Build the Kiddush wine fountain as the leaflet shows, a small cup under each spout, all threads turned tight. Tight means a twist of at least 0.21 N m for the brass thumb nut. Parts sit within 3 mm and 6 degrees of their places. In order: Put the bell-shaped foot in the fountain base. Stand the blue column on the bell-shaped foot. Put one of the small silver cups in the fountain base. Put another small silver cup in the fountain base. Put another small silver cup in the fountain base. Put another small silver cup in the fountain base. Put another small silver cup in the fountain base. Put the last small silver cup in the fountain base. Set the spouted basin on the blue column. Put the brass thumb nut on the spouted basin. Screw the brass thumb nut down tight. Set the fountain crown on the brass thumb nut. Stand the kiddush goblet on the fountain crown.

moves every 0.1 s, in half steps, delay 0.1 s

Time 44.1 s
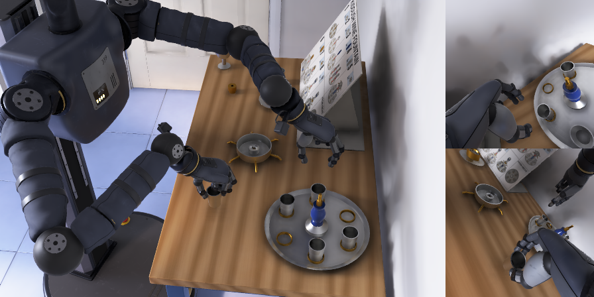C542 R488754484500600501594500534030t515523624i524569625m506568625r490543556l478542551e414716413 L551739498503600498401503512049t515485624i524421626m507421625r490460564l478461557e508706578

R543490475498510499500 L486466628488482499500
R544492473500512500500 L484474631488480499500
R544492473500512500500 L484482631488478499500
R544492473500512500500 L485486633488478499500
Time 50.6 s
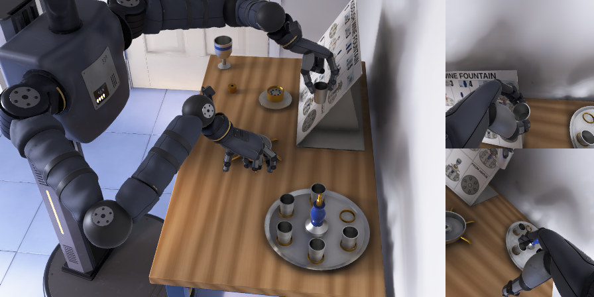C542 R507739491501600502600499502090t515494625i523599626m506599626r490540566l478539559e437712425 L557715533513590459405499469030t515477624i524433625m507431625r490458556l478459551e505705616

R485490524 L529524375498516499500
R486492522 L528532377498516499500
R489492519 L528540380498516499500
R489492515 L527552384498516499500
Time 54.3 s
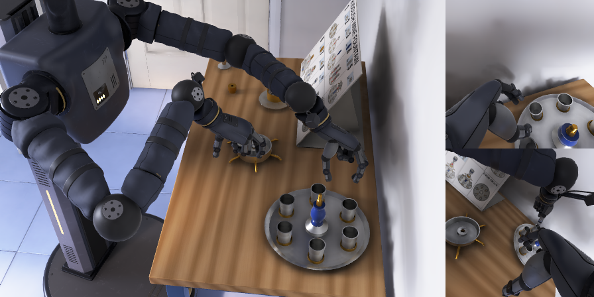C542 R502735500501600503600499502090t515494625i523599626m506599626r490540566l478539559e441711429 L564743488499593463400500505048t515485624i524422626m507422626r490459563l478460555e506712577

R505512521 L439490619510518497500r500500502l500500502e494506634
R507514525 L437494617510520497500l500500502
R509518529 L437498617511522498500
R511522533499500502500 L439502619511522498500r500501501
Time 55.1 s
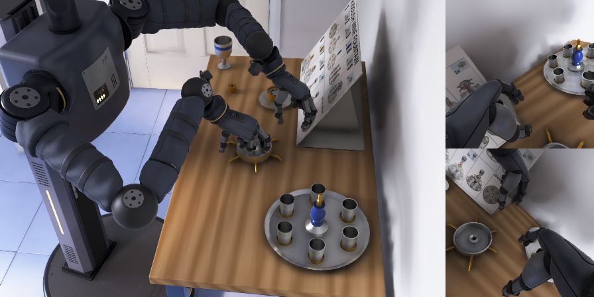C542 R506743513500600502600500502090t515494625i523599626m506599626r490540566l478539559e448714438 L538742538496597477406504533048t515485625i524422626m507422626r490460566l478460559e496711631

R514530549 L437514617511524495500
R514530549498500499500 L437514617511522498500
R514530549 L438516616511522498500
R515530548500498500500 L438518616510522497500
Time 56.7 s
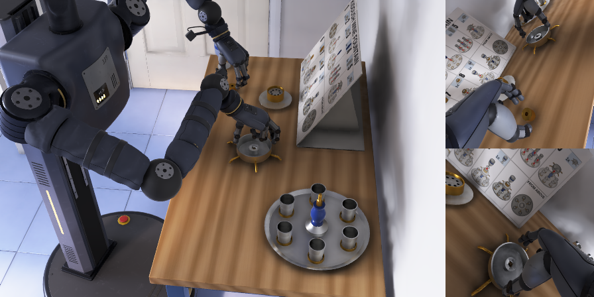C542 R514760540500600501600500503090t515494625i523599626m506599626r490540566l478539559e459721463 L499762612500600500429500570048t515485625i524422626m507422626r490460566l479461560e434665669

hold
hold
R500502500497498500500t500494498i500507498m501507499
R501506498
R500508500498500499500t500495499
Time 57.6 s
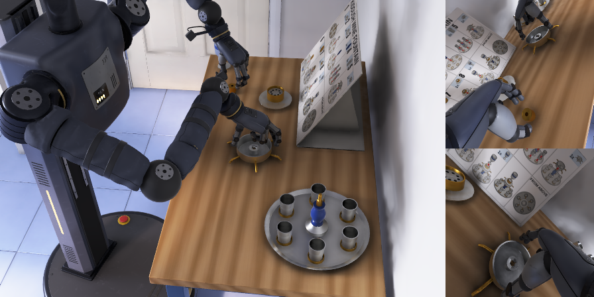C542 R514764540500600499600500504096t515488623i523606624m507607625r490540566l478539559e458722464 L499762612500600500429500570048t515485625i524422626m507422626r490460566l479461560e434665669

R500516500
R500510500
hold
hold
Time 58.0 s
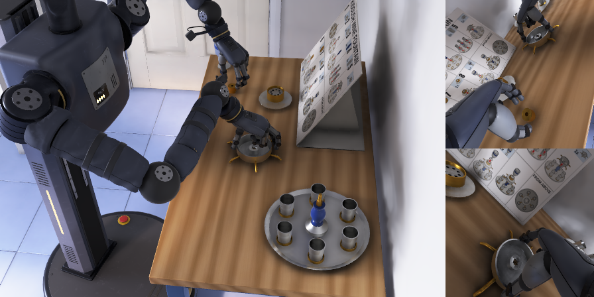C542 R514766540500600499600500504096t515487623i523606624m507607625r490540566l478539559e458724464 L499762612500600500429500570048t515485625i524422626m507422626r490460566l479461560e434665669

hold
R500502497i500491501m500495500
hold
R500502500502500501500i500492501m500495500
R500500500i500499500m500495500
Ri500500501m500494500
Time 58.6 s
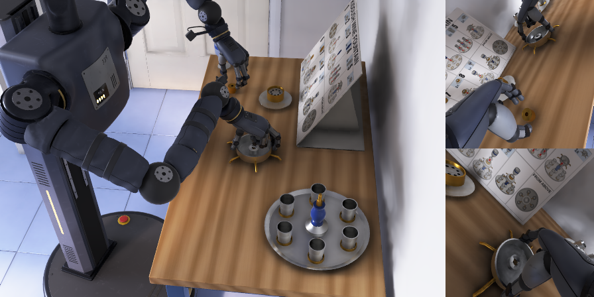C542 R514767539500600500600500504096t515486622i523599625m507602625r490540566l478539559e457724464 L499762612500600500429500570048t515485625i524422626m507422626r490460566l479461560e434665669

Rm500495500
R500498500t500507502i500494501m500498500
Rt500515504i500490501m500495501r500500498l500500499
Rt500523505i500488501m500490501r500500497l501500497
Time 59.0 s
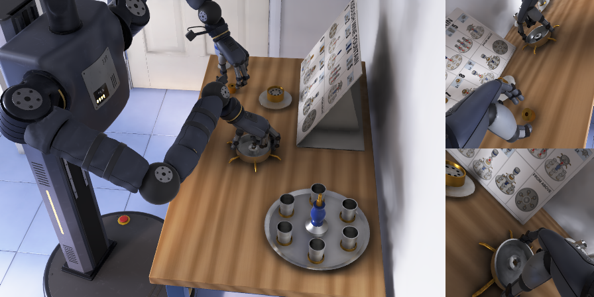C542 R514767539499600500600501504096t515486623i524598625m506599625r490540566l478539559e457724464 L499762612500600500429500570048t515485625i524422626m507422626r490460566l479461560e434665669

Rt500524505i499488501m500489500r500500497
R500496500r500500497l501501498 Lt500496500i500504500m500503500
R500478497t501522505r500500497l500500498 Lt500494499m500503499r500500499l500500499
R503454492501502498500r500500497l500500498 Lt500497500m500503500r500500499
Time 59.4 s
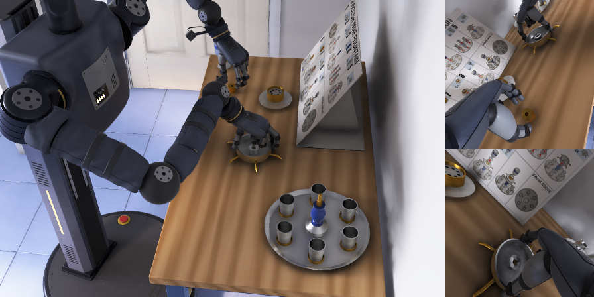C542 R514766539499600500600501504095t515488623i524598625m506598625r490540562l479540556e457724464 L499762612500600500429500570045t515483625i524424626m507423626r490460566l479461560e434665669

R512430474501504498500 Lt500494499i499504499m500504499
R521420454500504500500t500519502i500488500m500490499r500500497l500501498e508454469 Lt500501500i500500499m499500500r500500501
R533418430500506500500t500511500i500492500m500494500l500501498 Li500499500m500499500r500500501l500500501
R540424418500506500500t499484496i501502499m500497500r500500507l500499506
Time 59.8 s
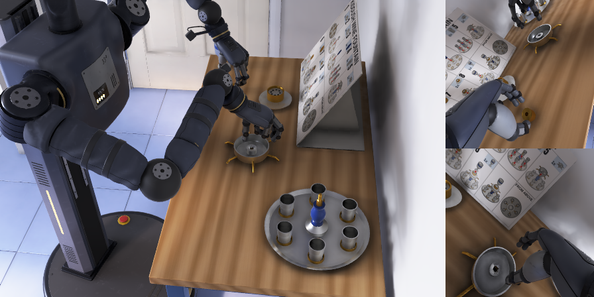C542 R518751533500600500600500501057t515512628i523583626m506586625r490540559l479540553e459718460 L499761612500600500429500570038t515479624i524426625m506426625r490460566l479461559e434665669

R527454443t500484497i501497500m500495501
R511484478t500489497i501496499m500495500
Rt500500499i500495500m500495500
Rt500504500i500495500m500495500
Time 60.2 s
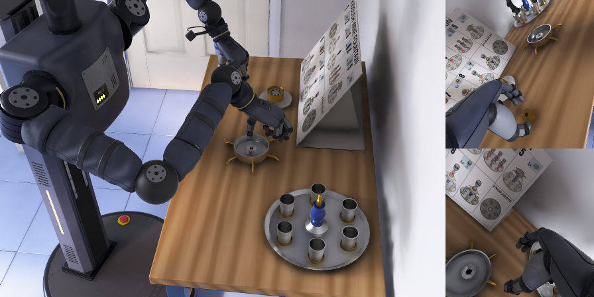C542 R522743523500600501600500499065t515500624i524579625m506580625r490540566l479539559e458712453 L499761612500600500429500570041t515481624i524425625m507425625r490460566l479461560e434665669

R500500500t500506500i500495500m500495500
Ri500495500m500495500
Rt500505500i500494500m500495500
Rt500506500i500495500m500495500
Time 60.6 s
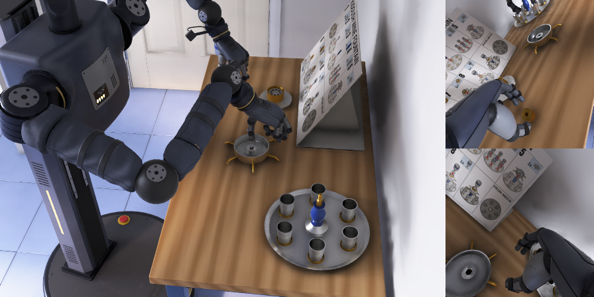C542 R522743523500600500600500499053t515506624i524573625m506573625r490540566l479539560e458712453 L499762612500600500429500570041t515481624i524425625m507425625r490460566l479461560e434665669

Rt500506500i500494500m500495500
Rt500506500i500494500m500495500
Rt500506500i500494500m500495500
Rt500506500i500494500m500495500
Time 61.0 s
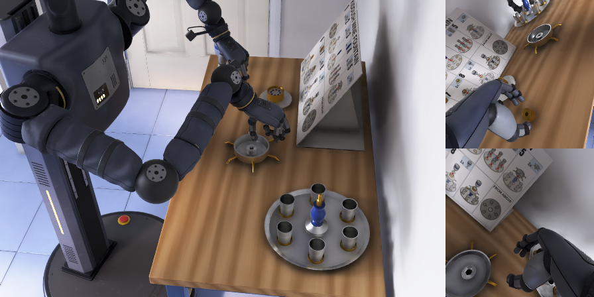C542 R522743523500600500600500499039t515513624i524566626m506567625r490540566l479539560e458712453 L499762612500600500429500570041t515481624i524425625m507425625r490460566l479461560e434665669

Rt500506500i500494500m500495500
Rt500506500i500494500m500495500
Rt500506500i500494500m500495500
Rt500506500i500494500m500495500
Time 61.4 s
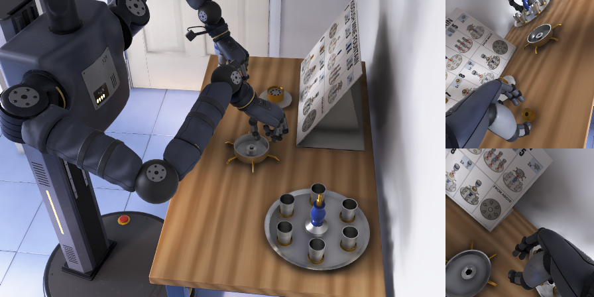C542 R522743523500600500600500499024t515520624i524558626m506561625r490540566l479539560e458712453 L499762612500600500429500570041t515481624i524425625m507425625r490460566l479461560e434665669

Rt500506500i500494500m500495500
Rt499506500i500495500m500495500
Rt499506500m500495500
Rt500507500m500495500
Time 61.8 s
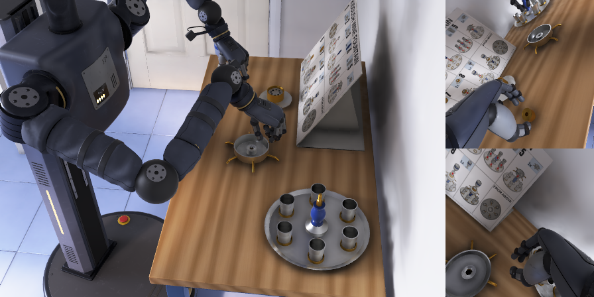C542 R522743523500600500600500499011t515527625i524552626m506554625r490540566l479539560e458712453 L499762612500600500429500570041t515481624i524425625m507425625r490460566l479461560e434665669

Rt500506500m500497500
R496504505t500499500i500513500m500513500
R489516515t500488500i501523501m500523500
R480532530500498500500t500480500i500528500m500523500
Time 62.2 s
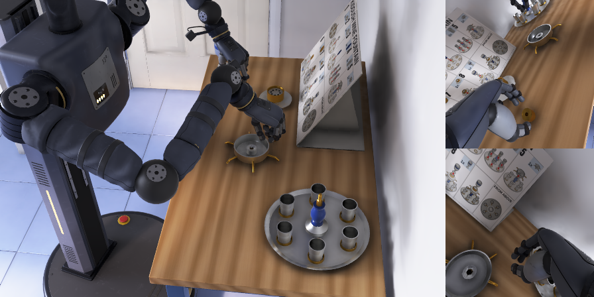C542 R522744524500600500600500499011t515531625i524557626m506558626r490540566l479539560e458712454 L499762612500600500429500570041t515481624i524425625m507425625r490460566l479461560e434665669

R473546544500496500500t500475500i499527499m500522500
R470552552500496500500t500474500i499526499m500526500
R470552552500496500500t500481500i499519499m500522500
R473548544500496500500t500489499i500510499m500513499
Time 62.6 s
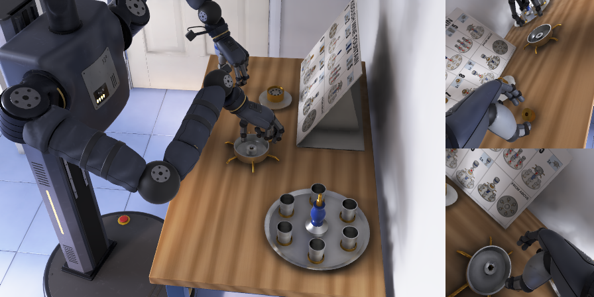C542 R517752532500600500600500501068t515505625i524589626m506586626r490540566l479539560e458718458 L499762612500600500429500570041t515481624i524425625m507425625r490460566l479461560e434665669

R478536534
R486522519
R494510508
R499502502
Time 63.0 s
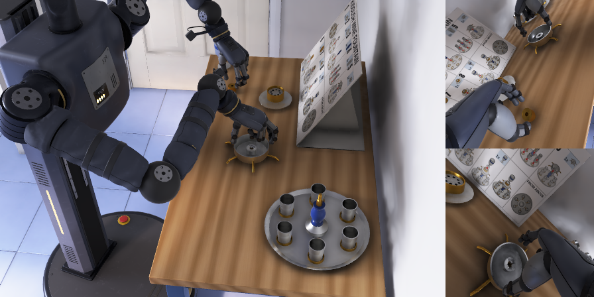C542 R512760539500600500600500503090t515494624i524599625m507599625r490540566l479539560e458723463 L499762612500600500429500570041t515481624i524425625m507425625r490460566l479461560e434665669

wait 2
R500502497t500494499i500505500m500507500
R500506497498498499500
R498510499i500505499
R500512500
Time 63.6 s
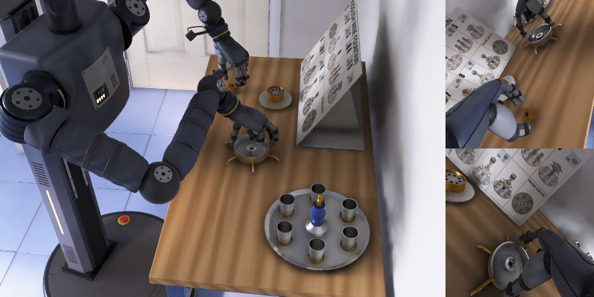C542 R512761539500600500600500504096t515489623i524604625m507605625r490540566l479539560e458723463 L499762612500600500429500570041t515481624i524425625m507425625r490460566l479461560e434665669

R500516500
R500518500e500502500
R500518500
R500516500
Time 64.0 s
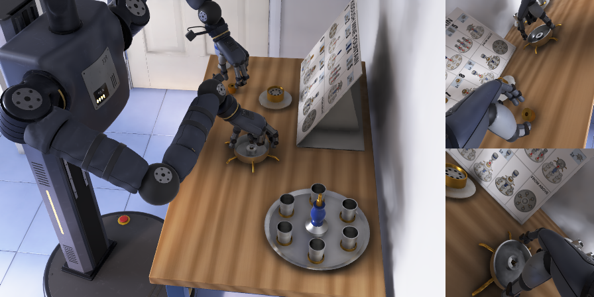C542 R512765539500600500600500504096t515488623i524606624m507606625r490540566l479539560e457724463 L499762612500600500429500570041t515481624i524425625m507425625r490460566l479461560e434665669

hold
hold
Rt501501500
hold
Ri500496501m500495500
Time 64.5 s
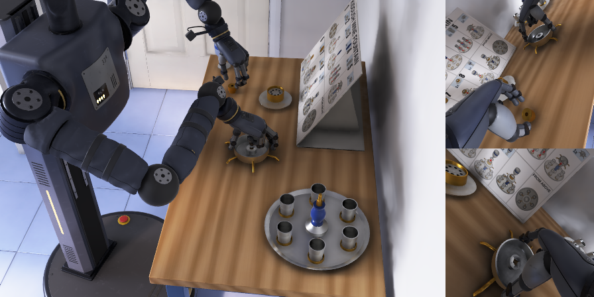C542 R512766539500600500600500504096t515487623i524606624m507606625r490540566l479539560e457725463 L499762612500600500429500570041t515481624i524425625m507425625r490460566l479461560e434665669

R500502500502502501500i500495501
Ri500493501m500495500
Rm500495500
R500498500i500500501m500495500
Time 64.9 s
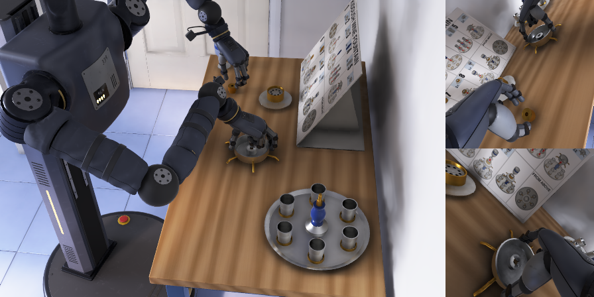C542 R512767539500600500600500503096t515487622i524600625m507601625r490540566l479539560e457725463 L499762612500600500429500570041t515481624i524425625m507425625r490460566l479461560e434665669

Rt500504501i500499500m500499500
Rt500518504i499493501m500496501r500501498l500500499
Rt500529504i499486501m500490500r500500497l501500497
Rt501537504i499483502m500486500r500500497
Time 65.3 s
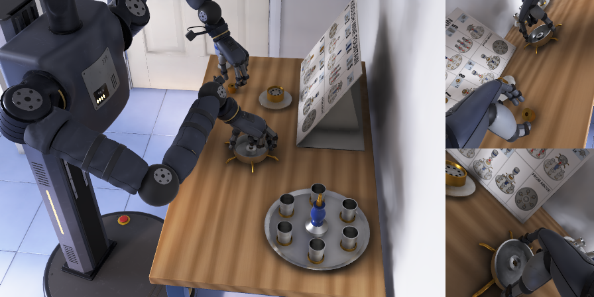C542 R512766539500600500600500503096t515487622i524600626m506599625r490540566l478539559e457725463 L499762612500600500429500570041t515481624i524425625m507425625r490460566l479461560e434665669

Ri499483501r500500497l501501497
Rm499485500r500500497
R500498497r500500497l500500498
R500480497r500500497l500500498
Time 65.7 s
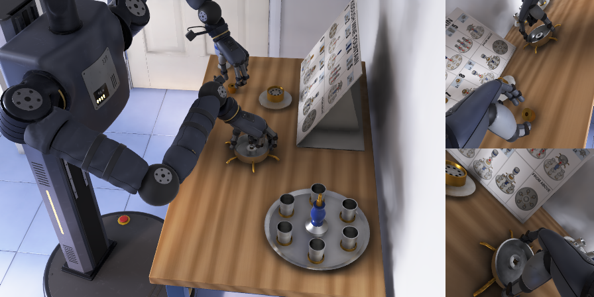C542 R512766539500600500600500503094t515490623i524599625m506599625r491540561l479540555e457725463 L499762612500600500429500570041t515481624i524425625m507425625r490460566l479461560e434665669

R503456492500502500500
R513430475r500501497l500501498
R524416453500504500500
R536414430500506500500e503450458
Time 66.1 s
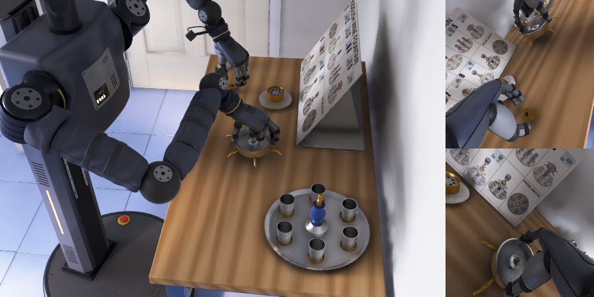C542 R514756536499600500600501502094t515491624i523599625m506599625r491541558l479540553e458721462 L499762612500600500429500570041t515481624i524425625m507425625r490460566l479461560e434665669

R545420414500506500500r499501499l500501498e498448449
R551430403498506499500
R551438399498508499500
R551444399500508500500t500533503r500501499
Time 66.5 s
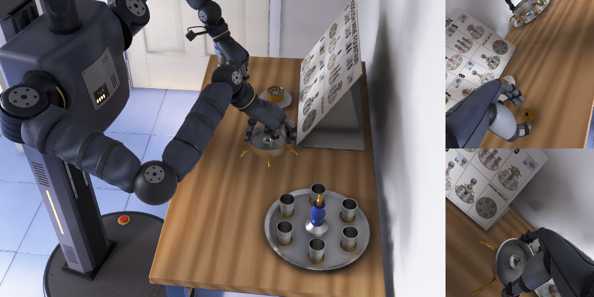C542 R524740517500600500600500497094t515491624i523599625m506599625r490542557l478542551e458711452 L499762612500600500429500570041t515481624i524425625m507425625r490460566l479461560e434665669

R552450397500506500500
R555456394500506500500
R556462390500508500500
R556472390500508500500e489472475
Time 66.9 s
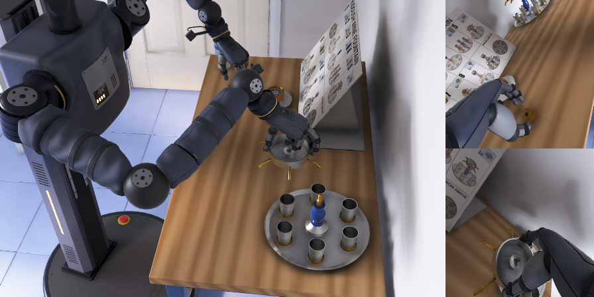C542 R534731498499600500600501493094t515490624i523599625m506599625r490542556l478542551e455705444 L499762612500600500429500570041t515481624i524425625m507425625r490460566l479461560e434665669

R556480392500506497500e492472480
R552494402500506497500
R543508417
R527524446500504500500
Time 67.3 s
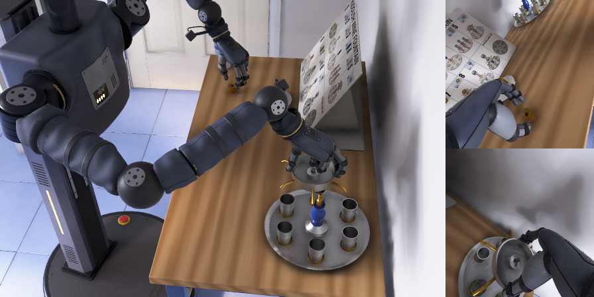C542 R547727473500600500599500488094t515490624i523599625m506599625r490542556l478542551e453700440 L499762612500600500429500570041t515481624i524425625m507425625r490460566l479461560e434665669

R514530471
R504520491
R500504497498500499500
R499498502
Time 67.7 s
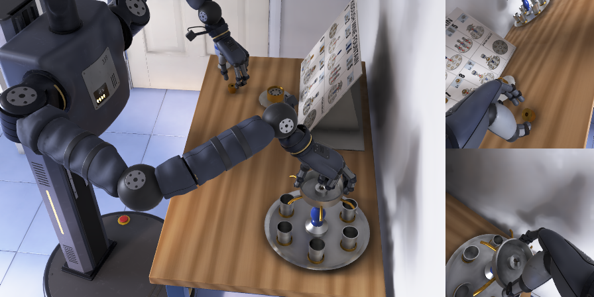C542 R550732467499600500599501486094t515490624i523599625m506599625r490542556l478542551e453702440 L499762612500600500429500570041t515481624i524425625m507425625r490460566l479461560e434665669

hold
hold
hold
R499504502496500502500
R498510503493500503500
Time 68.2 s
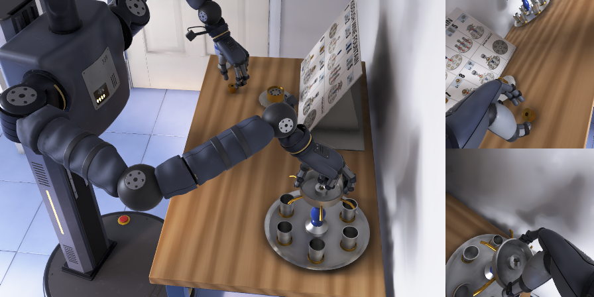C542 R550732467500600499599500486094t515490624i523599625m506599625r490542556l478542551e453702440 L499762612500600500429500570041t515481624i524425625m507425625r490460566l479461560e434665669

R499520504
R499526502497500500500
R500526500
R498520499
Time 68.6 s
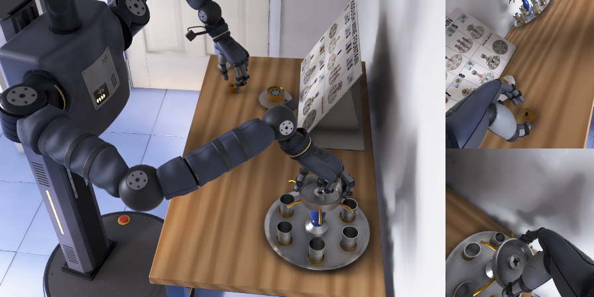C542 R550737468498600496599501486094t515490624i523599625m506599625r490542556l478542551e453703441 L499762612500600500429500570041t515481624i524425625m507425625r490460566l479461560e434665669

R498518499500496500500
R500516500500492500500
R500514500500492500500t500532503r500501500
R500510500500494500500
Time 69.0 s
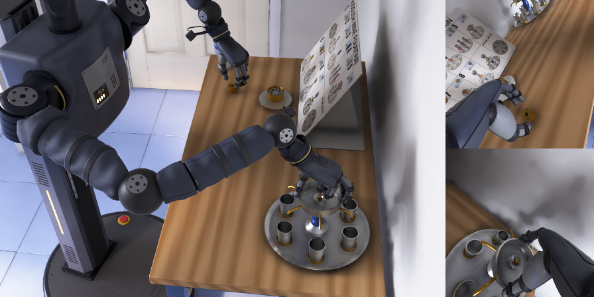C542 R550741467498600496599501490094t515490624i523599625m506599625r490542556l478542551e453706440 L499762612500600500429500570041t515481624i524425625m507425625r490460566l479461560e434665669

R500506500
hold
hold
hold
R498500499t500516503i500492502m500492501 L500516500t500496500i500505500m500505500
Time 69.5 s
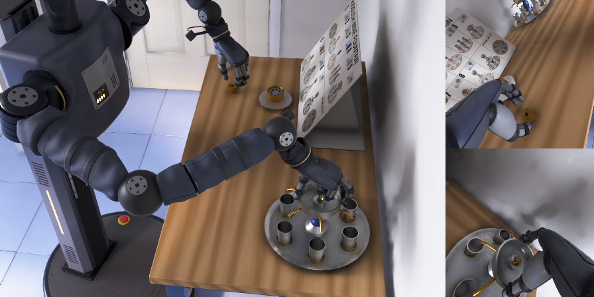C542 R550743467498600496600501492094t515490624i523599625m506599625r490543556l478542551e453707440 L499762612500600500429500570041t515481624i524425625m507425625r490460566l479461560e434665669

Rt500501500i500500501m500500501 L499532502
Rt500499500i500501500m500501500 L499532502t500496500i500505500m500505500
Rt500498500i500502500m500502500 L500522500t500497500i500505500m500505500
R500490500t500497499i500502499m500503499 Lt500497500i500505500m500505500
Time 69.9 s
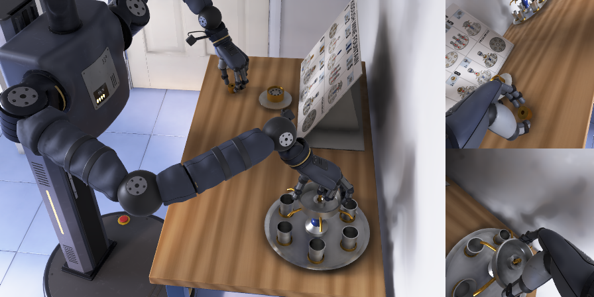C542 R550743467499600496600501492096t515488623i523601625m506601626r490543556l478542551e452707440 L499766612500600500429500570032t515477624i524430625m507430625r490460566l479461560e437667669

R500480500i500504499m500505500r500499502l500499501 Lt500497500i500505500m500505500
R500470500t500499500r500500504l500498505 Lt500497500i500505500m500505500
R498470499t500501501r500498505l500499504 Lt500496500i500505500m500505500
R500480500r500499503l501498504 Lt500501500i500506500m499500500
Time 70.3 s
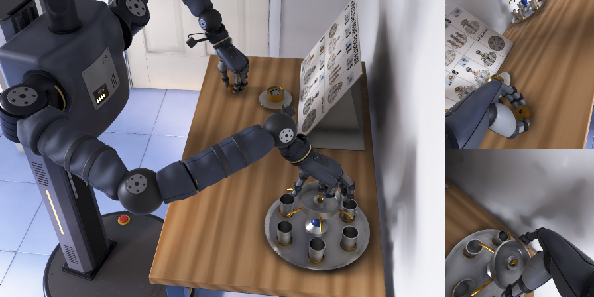C542 R550739467499600496600501492096t515485622i524604625m506605626r490542558l478540552e453705440 L499768612500600500429500570024t515475624i524436626m507436625r490460566l479461560e438668669

R500494500r500500502l501499504 Lt500497499i500502499m500501499
Rr500500502l501500504 Lt501491498i499503498m500504498r500500498l500499498
Lt501487497i499503498m500505498r500500497l501500497
Rr500500502 Lt501491498i499503499m500504499r500500497l501500497
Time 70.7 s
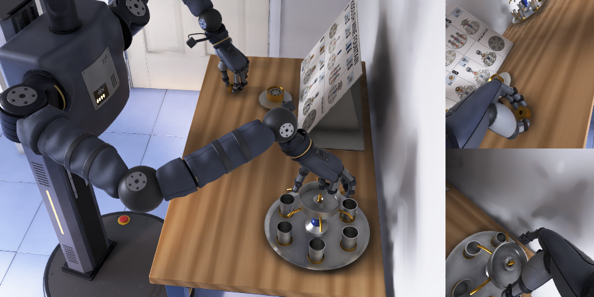C542 R550736467498600496600501492096t515487623i524606624m506606626r490542562l479539558e453704440 L499768612500600500429500570022t515474624i524439625m506437625r490460566l479461559e438668669

R498498499t500507502i500495501m500495500r500499503l500500501 Lt501490498i499504499r500500497l501499497
R496494495 L500500500i499505499m500505498r500500497l501500497
R493490493i500495501 L499500502498500499500r500500497l500500498
R491488489t500504501i500499501m500501500 Lr500500497l500500498
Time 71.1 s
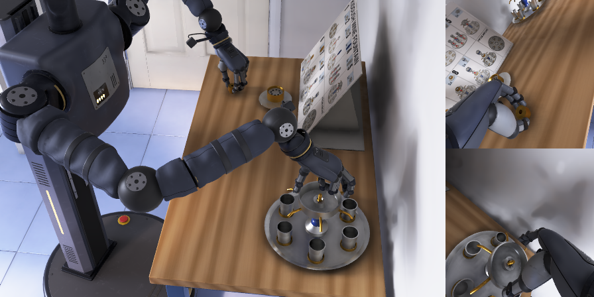C542 R549736467498600496600501492095t515492624i523601625m506602626r490541565l479539560e453704440 L499768612500600500429500570020t515473624i524438625m507437625r490460562l479460555e438668669

R486488485t500508501i500497501m500498500r500500499l500500499 L500494500r500500497l500500498
R482488480t500499500i500499500m500501500r499500500l500499500 L502476494t500489497l500499498
R480490476t500503501i500498500m500497500l500500499 L507458480r500499498l500499498
R478492469t500508501i500496500m500495500r500500497l500500498e478494472 L515448452500498500500m499506498
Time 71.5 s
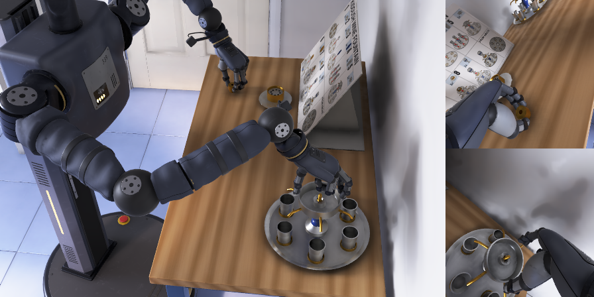C542 R547734465499600496600501492087t515498625i523599626m506601626r490540565l479539559e451703437 L499767612500600500429501570020t515473624i524438625m507438625r491460559l479460553e437666669

R475494467t501514501i500494501m500492500l501500497 L524446423499494502500t501488497i499506498l500499499
R473494463t500495498i500502499m500501499r501500500l501500500 L536448400500492500500t501487497i499507498m499507497r499499499
R470496463t500489498m500503500r500500502l500500502 L541450386500492500500
R469498460m500504500l500500502 L544454379500490500500r500499499
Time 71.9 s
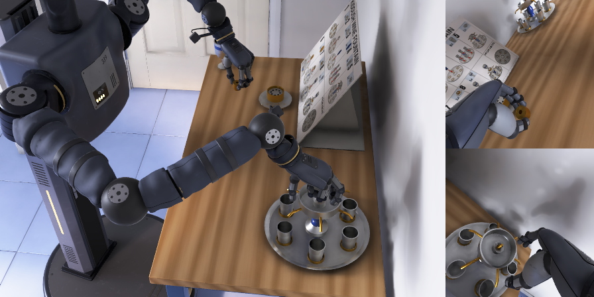C542 R541732457499600496600501492075t515505626i523595626m506596625r490540563l479539557e446703431 L504755597500600500427500568020t515473624i524439625m506438625r490459557l478459551e441672670

R468500459i500502500r500500502 L542460377500490500500i499506498r500498499
R469500458r500500501 L542464377500488500500
R469500458 L543466376500488500500
R468502459 L543466376500490500500e632578396
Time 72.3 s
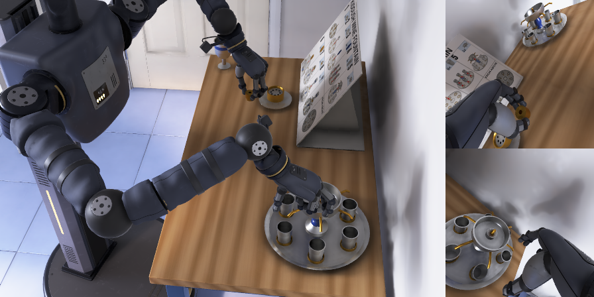C542 R535732449499600496600501492090t515494624i523600626m506599625r490540566l479539559e439704424 L513746571500600500422500563020t515473624i524439625m506438625r490457556l478459551e467693663

R468502459 L542468375501490498500
R468502459 L540470373501490498500
R468502459 L541474372500490500500
R468504459e463496476 L543474373500488500500
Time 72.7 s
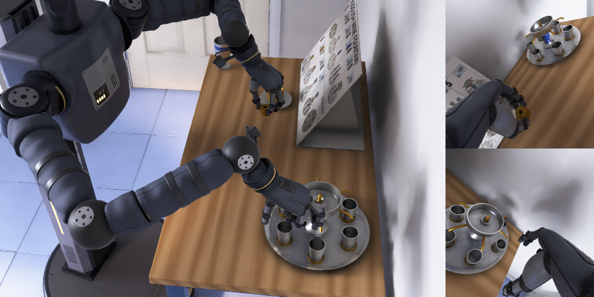C542 R529732441499600496600501492090t515494624i523599626m506599625r490540566l479539559e431705419 L522740548500600500418500557020t515473624i524439625m506438625r490457556l478459551e493707638

R469504460 L543476373498488499500
R468504462 L540478373500490497500
R470504463 L543480373500490497500e532486367
R473506466 L543480373498490499500e522474365
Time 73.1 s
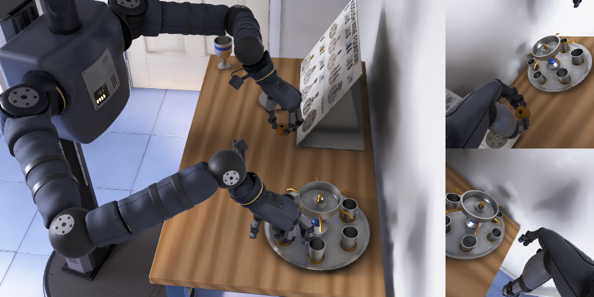C542 R521733432499600496600501492090t515494624i523599626m506599625r490540566l479539559e423705414 L532734518500600500413500549020t515473624i524439625m506438625r490457556l478459551e506709608

R477506471 L543484373498492499500
R479504475 L543488373498492499500
R482504477 L543492376498492499500
R484504481 L540498383500492497500
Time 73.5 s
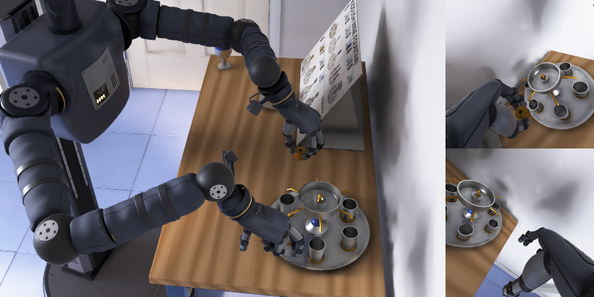C542 R516734425499600496600501492090t515494624i523599626m506599625r490540566l479539559e417705411 L541731491499600500410499543020t515473624i524439625m506438625r490457556l478459551e508703579

R486502485 L536506400500494497500
R489502487 L527516428500496497500
R493502493 L518520459498498499500
R497500498 L509514484
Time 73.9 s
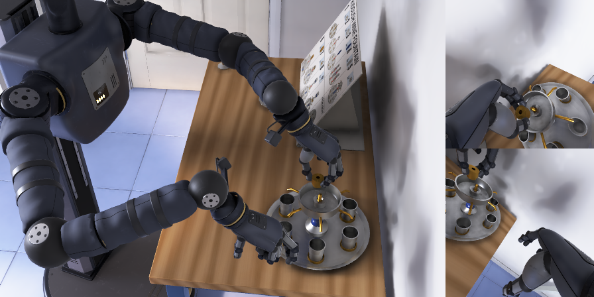C542 R513735421499600496600501492090t515494624i523599626m506599625r490540566l479539559e414705410 L548732470500600501408499538020t515473624i524439625m506438625r490457556l478459551e502699555

hold
hold
hold
L501506498e502494501
